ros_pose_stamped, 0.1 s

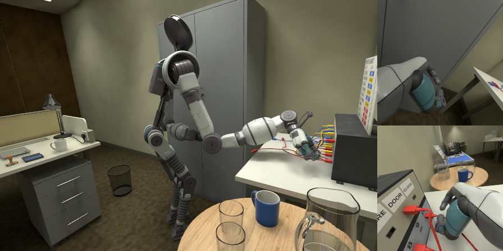R 503 -779 849, 31 -62 -72, -90 -44 0, 4, tips 24 41 133, 27 76 135, 9 54 93. L 346 -119 756, 68 -54 -49, -61 -79 1, 5, tips 24 -40 133, 26 -77 135, 8 -54 93. Base. Camera -305 -1346 1251, 30 92 -24, 94 -33 -7
right_pose: {position: {x: 0.5033, y: -0.7790, z: 0.8487}, orientation: {x: 0.788, y: -0.490, z: 0.317, w: 0.196}}
right_gripper: {position: 0.0041}
right_thumb: {thumb_x: 0.0243, thumb_y: 0.0405, thumb_z: 0.1327}
right_index: {index_x: 0.0268, index_y: 0.0759, index_z: 0.1349}
right_middle: {middle_x: 0.0089, middle_y: 0.0540, middle_z: 0.0925}
left_pose: {position: {x: 0.3458, y: -0.1187, z: 0.7556}, orientation: {x: 0.818, y: -0.279, z: 0.475, w: 0.166}}
left_gripper: {position: 0.0051}
left_thumb: {thumb_x: 0.0241, thumb_y: -0.0401, thumb_z: 0.1332}
left_index: {index_x: 0.0264, index_y: -0.0770, index_z: 0.1350}
left_middle: {middle_x: 0.0084, middle_y: -0.0541, middle_z: 0.0926}
base: {forward: 0.0000, left: 0.0000, turn_left: 0.000}

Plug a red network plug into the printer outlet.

right_pose: {position: {x: 0.4827, y: -0.7399, z: 0.8697}, orientation: {x: 0.801, y: -0.469, z: 0.322, w: 0.188}}
right_gripper: {position: 0.0061}
right_thumb: {thumb_x: 0.0243, thumb_y: 0.0385, thumb_z: 0.1337}
right_index: {index_x: 0.0268, index_y: 0.0779, index_z: 0.1359}
right_middle: {middle_x: 0.0089, middle_y: 0.0541, middle_z: 0.0927}
left_pose: {position: {x: 0.3453, y: -0.1182, z: 0.7557}, orientation: {x: 0.818, y: -0.279, z: 0.475, w: 0.167}}
left_thumb: {thumb_x: 0.0236, thumb_y: -0.0402, thumb_z: 0.1333}
left_index: {index_x: 0.0256, index_y: -0.0770, index_z: 0.1358}
left_middle: {middle_x: 0.0084, middle_y: -0.0544, middle_z: 0.0921}
